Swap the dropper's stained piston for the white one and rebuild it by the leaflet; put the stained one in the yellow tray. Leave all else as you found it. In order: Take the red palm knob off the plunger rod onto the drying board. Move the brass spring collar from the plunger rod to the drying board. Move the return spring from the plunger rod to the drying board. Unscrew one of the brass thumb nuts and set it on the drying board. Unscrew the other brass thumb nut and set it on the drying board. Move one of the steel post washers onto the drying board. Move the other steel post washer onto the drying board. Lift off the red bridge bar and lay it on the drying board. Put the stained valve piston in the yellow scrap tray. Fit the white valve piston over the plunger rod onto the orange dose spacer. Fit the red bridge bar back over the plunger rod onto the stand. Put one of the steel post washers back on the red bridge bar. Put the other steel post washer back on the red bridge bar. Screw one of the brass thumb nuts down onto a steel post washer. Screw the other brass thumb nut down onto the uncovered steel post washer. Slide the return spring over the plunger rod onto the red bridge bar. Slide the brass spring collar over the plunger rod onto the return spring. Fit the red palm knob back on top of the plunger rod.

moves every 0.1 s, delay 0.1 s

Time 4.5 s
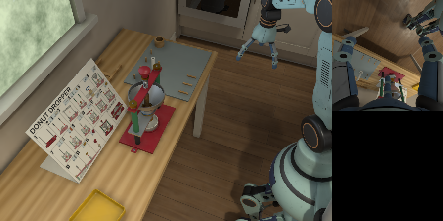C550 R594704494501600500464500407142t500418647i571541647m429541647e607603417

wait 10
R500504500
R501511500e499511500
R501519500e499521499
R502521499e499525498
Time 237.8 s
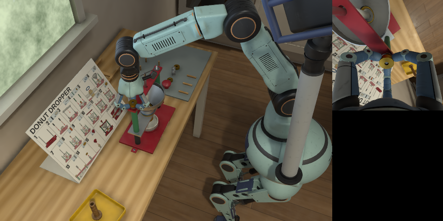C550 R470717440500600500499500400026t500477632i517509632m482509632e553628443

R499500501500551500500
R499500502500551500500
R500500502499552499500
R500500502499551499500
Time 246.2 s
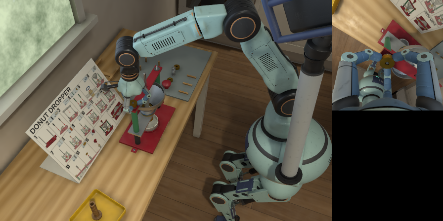C550 R470717441500600500528500596026t500478632i518509632m482510632e553628443

R500499500500556499500t500502499i497499499m502498499
R500500500500552499500t500499500i501500500m499501500
R500500500500532500500t500497500i503501500m498501500
R500500500500512500500t500496500i504502500m497502500
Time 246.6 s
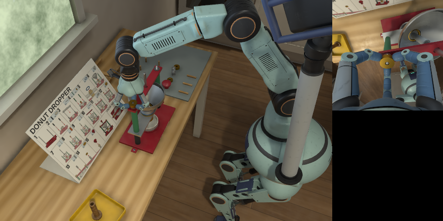C550 R470717441500600500593500536028t500477632i518510633m481510633e553628443

Rm498501499
hold
R500500500500496500500i501501500m499501500
R500500500500476500500i501501500
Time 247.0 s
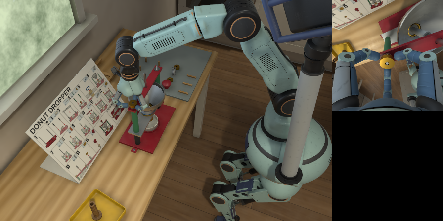C550 R470717441500600500597500526035t500474632i522512633m478512632e553628443

R500500500500456500500i501501500
R500500500500447501500
R500500500500445501500i500501500
R500500500500446501500
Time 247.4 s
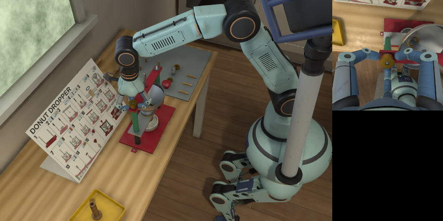C550 R470717440500600500569500573037t500473632i523513633m478513633e553628443

R500500500500445501500
R500500500501445500500
R500500500501445500500
R500500500500445501500
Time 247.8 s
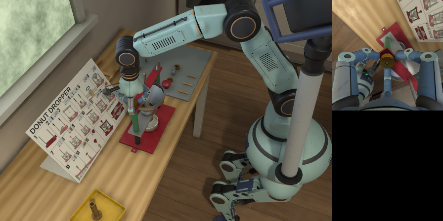C550 R470717441500600500493500600037t500473632i523513633m478513633e553628443

R500500500500445501500
R500500500500444500500
R500500500500446500500
R499500500500445500500
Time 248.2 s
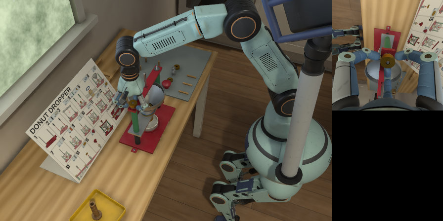C550 R470717440500600500421500562037t500473632i523513633m478513633e553628443

R500500500500444501500
R500500500500445501500
R500500500501445501500
R500500500501445500500
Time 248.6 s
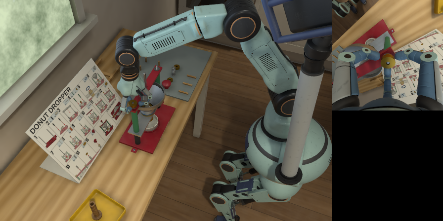C550 R470717440500600499401500483037t500473632i523513633m478513633e553628443

R500500500500445500500
R500500500500444500500
R500500500500445501500
R500500499500446501500
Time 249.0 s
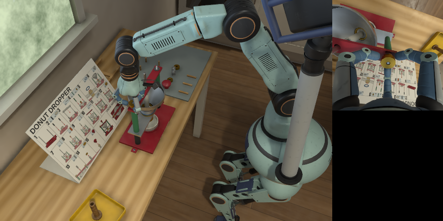C550 R470717441500600500447500415037t500473632i523513633m478513633e553628443

R500500500501445501500
R500500500501445501500
R500500500500444500500
R500500500500445500500
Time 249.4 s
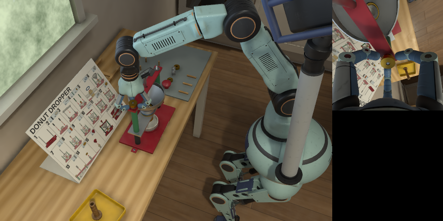C550 R470717440500600500526500403037t500473632i523513633m478513633e553628443

R500500500500446501500t500505500i496497500m504498500
R500500500500444501500
R500500500501448501500t500505500i495497500m504498500
R500500500501468500500t500503501i495498500m501500500
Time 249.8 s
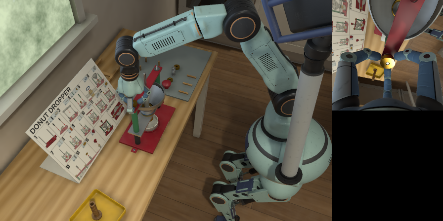C550 R470717440500600499583500445033t500475632i521512633m479512633e553628443

R500500500500490500500t500499499i497499498m503499498
Rt500502498i494496496m507496496
Rt500504497i493495495m509495495
R500500500500504500500
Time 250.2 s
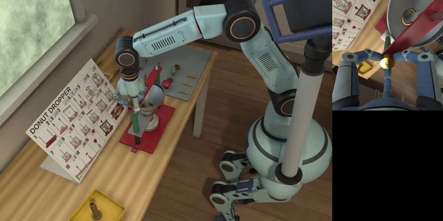C550 R470717440500600500598500481029t500477632i518511633m480511633e553628443

R500499500500523500500m507496496
R500499500500544500500
R500499500500553499500
R499499501499554499500t500505497i492496495m508495495
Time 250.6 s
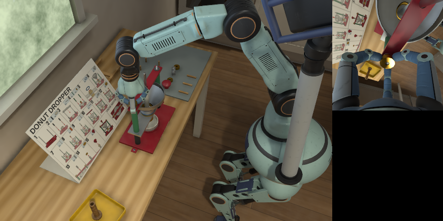C550 R470717440500600500591500458027t500478632i518510632m482511632e553628443

R499500501499556500500t500506496i491495494m509494494
R500499501500556500500i490494494m510494494
R500499500500555499500t500505497
R500499500500555499500
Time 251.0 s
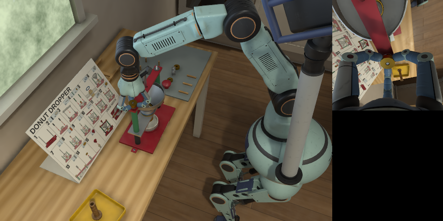C550 R470718440500600500521500402026t500479631i518510632m482511632e553628443

R500499501500555499500m509493494
R500499501499555500500
R500499501499555500500
R500499501500555499500
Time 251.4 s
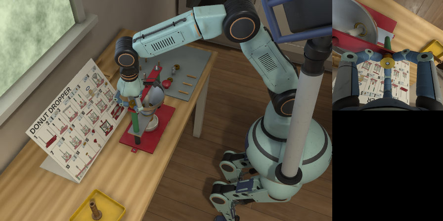C550 R470718440500600500442500419026t500478631i519510632m482510632e553628443

R500499501500556499500
R501499501500555500500
R501499501499555500500
R501499500499556499500
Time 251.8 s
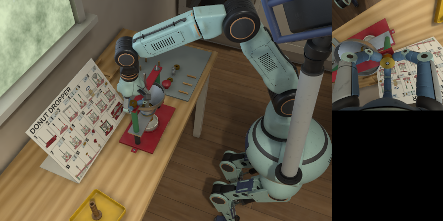C550 R470718440500600500401500488026t500478631i519509632m482510632e553628443

R501499500500554499500
R501499500500554500500
R501499500500556500500
R501499500499556500500
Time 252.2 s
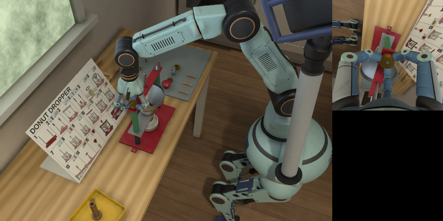C550 R470718440500600500424500565026t500478631i519509632m482510632e553628443

R500499500499555500500
R500499500500555499500
R500499500500555499500
R500499500500555500500
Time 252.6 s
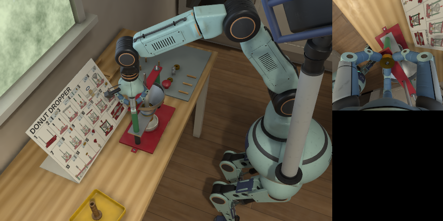C550 R470718441500600500487500599026t500478632i518509632m482510632e553628443

R500499500500555500500
R500499500500555500500t500505498i492497495m506495496
R500499500500554500500t500502500i497499499m502498499
R500499500499552499500t500499500i501500500m499501500
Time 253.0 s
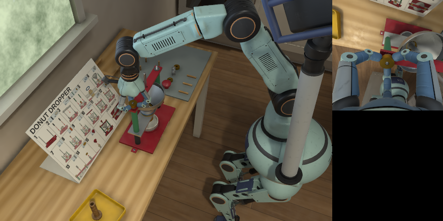C550 R470718441500600500572500569026t500478632i518509632m482510632e553628443

R500500500499532499500t500497500i503501500m498502500
R499500500500512500500t500496499i504502499m497502499
hold
Rt500499500i502501500
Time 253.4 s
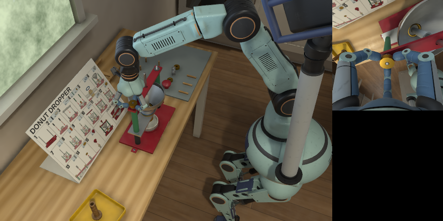C550 R470718441500600500596500526032t500475632i520510632m479512633e553628443

R500500500500496500500i502501500
R501500500500477500500m499501501
R501500500500456500500i501501501
R500500500500447500500
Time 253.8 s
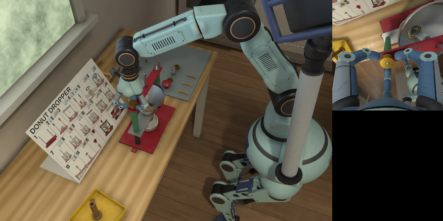C550 R470717440500600500591500540036t500474632i523512632m478512632e553628443

R499501500500445501500i500501500
R500501500500446501500t500500501
R501500500501446501500
R500499500501444501500
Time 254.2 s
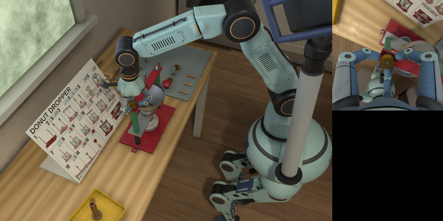C550 R470718440500600500534501594037t500474632i523513632m477513633e553628443

R500500500500444500500
R500500500500445500500
R500500500500446501500
R500500500500445501500
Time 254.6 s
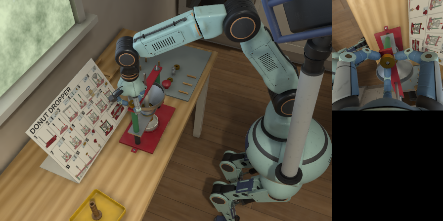C550 R470718440500600500453500588037t500474633i523513632m477513633e553628443

R500500500500446500500
R500500500500445500500
R499500500500444500500
R500500500501445501500
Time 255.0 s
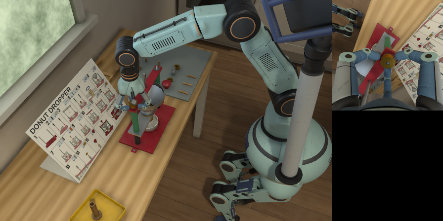C550 R470718440500600499406500534037t500474633i523513632m477513633e553628443

R500500500501444501500
R500500500500445500500
R500500500500446500500
R500500500500446501500
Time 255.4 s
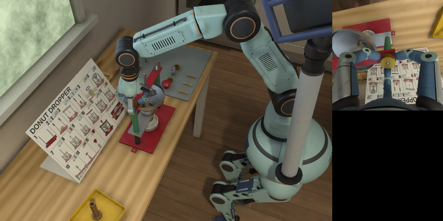C550 R470718440500600500412500453037t500474633i523513632m477513633e553628443

R500500500500445501500
R500500500500445501500
R500500500501445501500
R500500500501445500500
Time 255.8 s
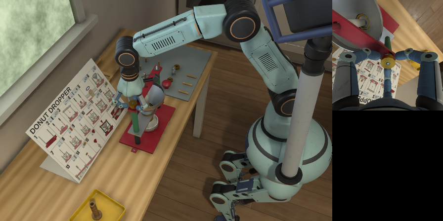C550 R470718440500600499485499401037t500474633i523513632m477513633e553628443

R500500500500445500500
R500500500500446501500
R500500500500445501500t500505500i496498500m505498500
R500500499500444501500
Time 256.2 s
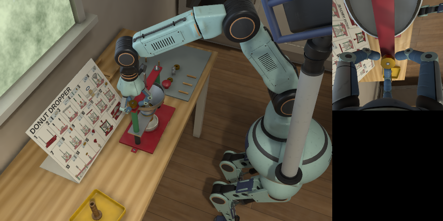C550 R470718441500600499554499416037t500474633i523513632m477513633e553628443

R500500500501449501500t500505500m505497500
R500500500501468500500t500503500i496498501m500499500
R500500500500488500500t500500499i498499499m503499498
Rt500503497i495497497m508497496
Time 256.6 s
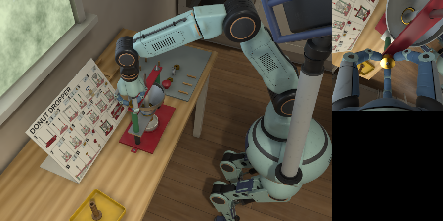C550 R470718440500600500598500480029t500478633i520511633m480511633e553628443

Rt500504496i493496495m510495494
R500500500500504500500i494496496m509496495
R500499500500523500500t500505497i493496496m509495495
R500499501500544500500t500505498
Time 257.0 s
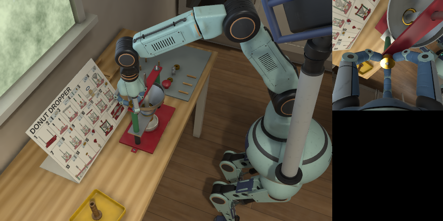C550 R470718440500600500598500481027t500479632i519511632m481511632e553628443

R500499501500554499500i492496496
R500499501499555499500t500506497i491496495m510494494
R500499500500555500500i490495494m511493493
R500499500500554500500t500507496
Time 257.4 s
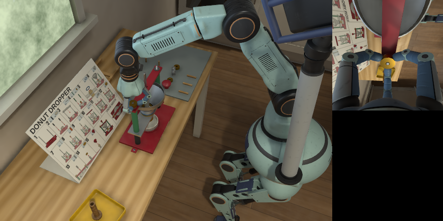C550 R470718440500600500558500419027t500479632i519510632m482511632e553628443

R500499500499554499500i489494494
R500499501499556499500
R500499501500556499500
R500499500500555499500
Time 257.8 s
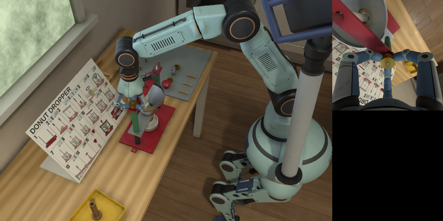C550 R470718440500600499480499402026t500479632i519510632m482511632e553628443

R500499500500555500500
R500499500500555500500
R500499500500555499500
R500499500499555499500
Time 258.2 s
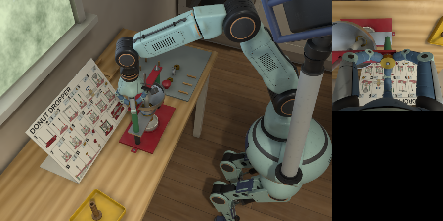C550 R470718440500600500414500449026t500479632i519510632m482511632e553628443

R500499500499555500500
R500499501500555500500
R500499501500555499500
R500499500500555499500
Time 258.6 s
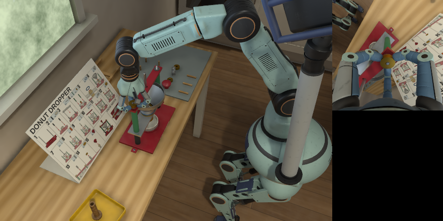C550 R470718440500600500404500530026t500479632i519510632m482510632e553628443

R500499500500555500500
R500499500500555500500
R500499500499555500500
R500499500499556500500
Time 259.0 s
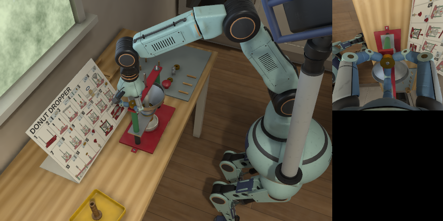C550 R470718440500600500457500590026t500479632i519510632m482510632e553628443

R500499500500556499500
R500499500500555499500
R500499500500555500500
R500499500500555500500t500505498i491496495m508495496
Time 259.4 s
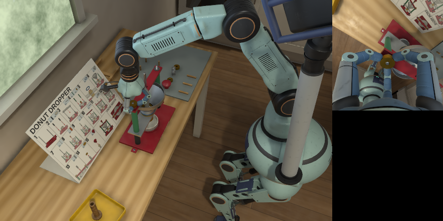C550 R470718440500600500539500592026t500479632i518510632m482510632e553628443

R500499500500555499500t500502499i497499498m503498498
R500500500499551499500t500499500i501500500m499500500
R500500500500532500500t500497500i503501500m498502500
R500500501500511500500t500496500i504502500m497502500
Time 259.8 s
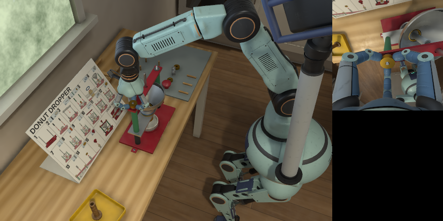C550 R470718440500600500594500535028t500478633i519510632m481511633e553628443

R500500500
Rm498501499
R500500500500496500500
R500500500500477500500i500501500
